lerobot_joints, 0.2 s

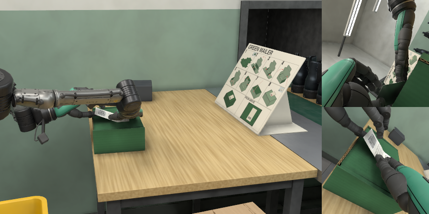R joints 75 33 -70 57 115 -64 -75, 617 -120 795, 4 18 -98, 12 98 18, 29, tips 55 104 74, 27 142 98, 5 154 101, -17 145 98, -40 124 84. L joints 41 12 -74 95 -69 -81 64, 546 -22 865, 84 38 -37, -49 27 -83, 20, tips 15 -27 124, 21 -62 126, 4 -62 125, -12 -62 122, -27 -65 109. Torso joints 201. Base. Camera 484 -1168 1211, 22 93 -29, 97 -23 0
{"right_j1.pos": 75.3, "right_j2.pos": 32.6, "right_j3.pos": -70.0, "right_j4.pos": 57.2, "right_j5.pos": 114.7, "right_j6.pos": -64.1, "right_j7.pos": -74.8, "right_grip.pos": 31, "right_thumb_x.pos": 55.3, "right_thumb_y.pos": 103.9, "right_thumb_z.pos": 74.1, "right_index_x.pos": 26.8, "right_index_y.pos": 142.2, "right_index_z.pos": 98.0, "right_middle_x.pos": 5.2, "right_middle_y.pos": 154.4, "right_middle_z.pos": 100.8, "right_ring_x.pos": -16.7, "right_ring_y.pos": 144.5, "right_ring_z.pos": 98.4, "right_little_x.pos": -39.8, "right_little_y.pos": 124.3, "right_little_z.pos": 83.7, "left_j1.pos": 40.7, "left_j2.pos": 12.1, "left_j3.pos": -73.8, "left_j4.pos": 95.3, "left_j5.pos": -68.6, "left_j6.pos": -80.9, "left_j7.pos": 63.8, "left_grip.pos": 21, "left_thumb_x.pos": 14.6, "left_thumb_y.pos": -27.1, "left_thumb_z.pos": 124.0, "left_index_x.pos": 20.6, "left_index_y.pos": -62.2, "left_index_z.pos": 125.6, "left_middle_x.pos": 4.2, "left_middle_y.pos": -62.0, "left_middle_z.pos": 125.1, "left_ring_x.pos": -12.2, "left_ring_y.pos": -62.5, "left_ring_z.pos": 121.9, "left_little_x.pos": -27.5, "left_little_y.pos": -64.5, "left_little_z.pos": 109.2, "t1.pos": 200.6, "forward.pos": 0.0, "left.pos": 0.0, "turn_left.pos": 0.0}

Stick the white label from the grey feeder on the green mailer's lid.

{"right_j1.pos": 75.9, "right_j2.pos": 32.1, "right_j3.pos": -71.1, "right_j4.pos": 56.7, "right_j5.pos": 113.3, "right_j6.pos": -64.2, "right_j7.pos": -73.3, "right_grip.pos": 15, "right_thumb_x.pos": 55.2, "right_thumb_y.pos": 104.1, "right_thumb_z.pos": 74.2, "right_index_x.pos": 26.7, "right_index_y.pos": 140.3, "right_index_z.pos": 100.3, "right_middle_x.pos": 2.5, "right_middle_y.pos": 147.4, "right_middle_z.pos": 108.5, "right_ring_x.pos": -18.3, "right_ring_y.pos": 144.2, "right_ring_z.pos": 95.7, "right_little_x.pos": -39.9, "right_little_y.pos": 124.5, "right_little_z.pos": 83.7, "left_j1.pos": 38.8, "left_j2.pos": 18.7, "left_j3.pos": -72.6, "left_j4.pos": 105.6, "left_j5.pos": -67.8, "left_j6.pos": -81.6, "left_j7.pos": 60.2, "left_grip.pos": 19, "left_thumb_x.pos": 12.2, "left_thumb_y.pos": -29.1, "left_thumb_z.pos": 124.0, "left_index_x.pos": 20.6, "left_index_y.pos": -61.6, "left_index_z.pos": 125.6, "left_middle_x.pos": 4.2, "left_middle_y.pos": -62.1, "left_middle_z.pos": 125.0, "left_ring_x.pos": -12.2, "left_ring_y.pos": -62.2, "left_ring_z.pos": 121.9, "left_little_x.pos": -27.3, "left_little_y.pos": -64.8, "left_little_z.pos": 109.1, "t1.pos": 200.4, "forward.pos": -0.1, "left.pos": 0.0, "turn_left.pos": 0.0}
